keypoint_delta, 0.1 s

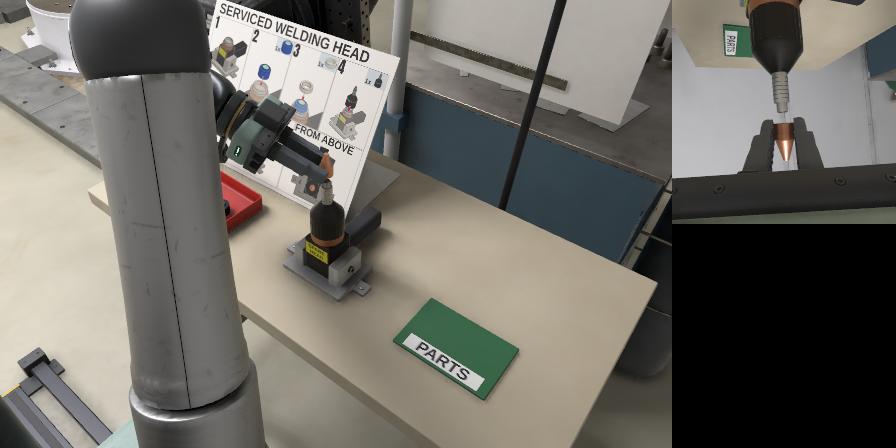R -19 469 621, 86 43 -29, 32 0 95, 19. Camera 674, 0 68 73, 100 0 0

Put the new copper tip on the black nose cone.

R500504498506501520494501485
